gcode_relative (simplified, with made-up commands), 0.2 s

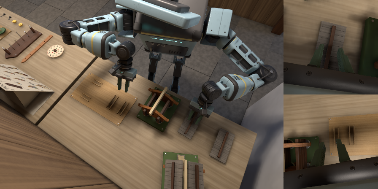R 478 -162 205, 47 -6 -88, -15 -99 -1, 28. L 512 229 64, 46 -17 -87, -34 -94 0, 34. Base. Camera 851 71 969, -42 -15 -89, -24 97 -5

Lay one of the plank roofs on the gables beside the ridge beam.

T1 G91 G1 X-4.9 Y-45.4 Z-6.5 A-0.2 B-1.1 C2.3 S28.1
T2 G91 G1 X0.7 Y0.4 Z-0.6 A0.1 B0.1 C-0.3 S34.0
